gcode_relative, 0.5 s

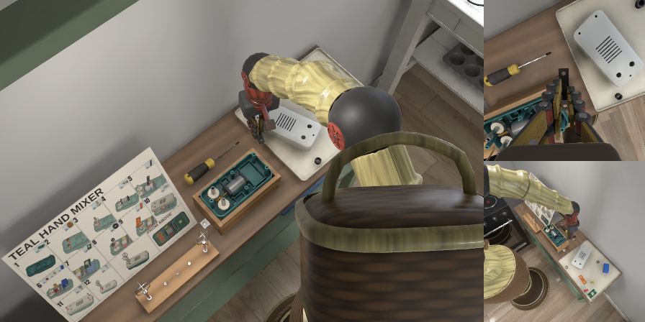R 581 85 175, 2 0 -100, 0 -100 0, 7. Base. Camera -38 339 1439, 39 -13 -91, -33 -94 -1

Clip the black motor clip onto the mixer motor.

G91 G1 X-83.6 Y71.8 Z-1.5 A-0.3 B0.1 C17.7 S0.1
